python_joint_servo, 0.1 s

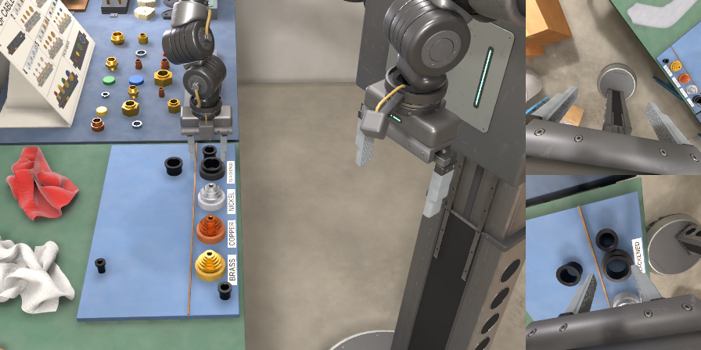R joints 71 79 -119 121 -49 -25 -113, 265 -472 65, 0 0 -100, -83 55 0, 57. L joints 133 23 -96 131 -70 36 -158, 362 136 465, 0 0 -100, 0 -100 0, 110. Torso joints 904. Camera 895 547 1020, -47 -60 -65, -80 60 2
right.servo_j([1.242, 1.384, -2.070, 2.114, -0.850, -0.445, -1.980])
right.gripper.move(0.057)
left.servo_j([2.316, 0.410, -1.684, 2.294, -1.226, 0.630, -2.753])
left.gripper.move(0.110)
torso.move(0.904)

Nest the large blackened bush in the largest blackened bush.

right.servo_j([1.272, 1.376, -2.038, 2.015, -0.880, -0.355, -2.032])
left.servo_j([2.315, 0.409, -1.685, 2.291, -1.227, 0.629, -2.756])
